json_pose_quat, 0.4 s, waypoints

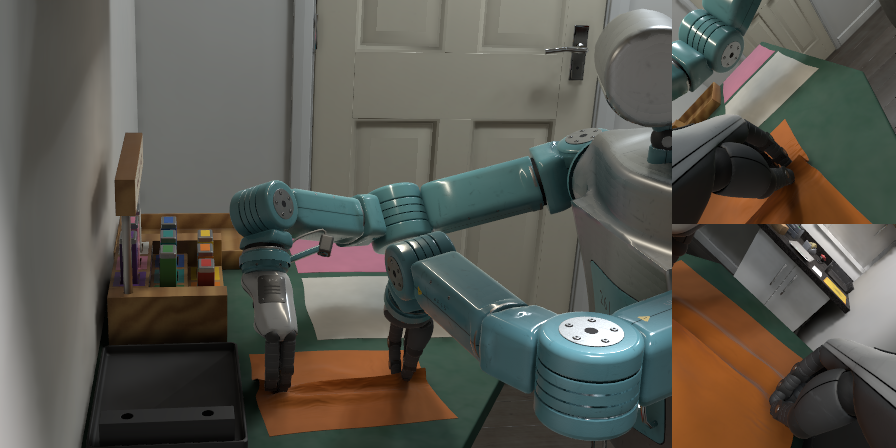R 629 -20 814, 0 0 -100, 7 100 0, 0, tips 16 48 121, 21 56 124, 5 51 123. L 462 -8 815, 0 0 -100, 8 100 0, 0, tips 17 -58 120, 21 -70 125, 4 -63 125. Base. Camera 797 1111 1416, -19 -93 -32, -98 19 4
{"right": {"position": [0.629, -0.020, 0.814], "rotation": [0.001, -0.035, -0.999, 0.000], "gripper": 0.000, "thumb": [0.016, 0.048, 0.121], "index": [0.021, 0.056, 0.124], "middle": [0.005, 0.051, 0.123]}, "left": {"position": [0.462, -0.008, 0.815], "rotation": [0.002, 0.038, 0.999, 0.001], "gripper": 0.000, "thumb": [0.017, -0.058, 0.120], "index": [0.021, -0.070, 0.125], "middle": [0.004, -0.063, 0.125]}, "base": [0.000, 0.000, 0.000]}

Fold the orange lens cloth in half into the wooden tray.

{"right": {"position": [0.630, -0.020, 0.827], "rotation": [0.001, -0.036, -0.999, 0.001], "thumb": [0.016, 0.049, 0.121], "index": [0.021, 0.053, 0.123], "middle": [0.004, 0.051, 0.124]}, "left": {"position": [0.462, -0.008, 0.828], "rotation": [0.002, 0.038, 0.999, 0.000], "thumb": [0.017, -0.065, 0.117], "index": [0.021, -0.062, 0.123], "middle": [0.004, -0.059, 0.122]}}
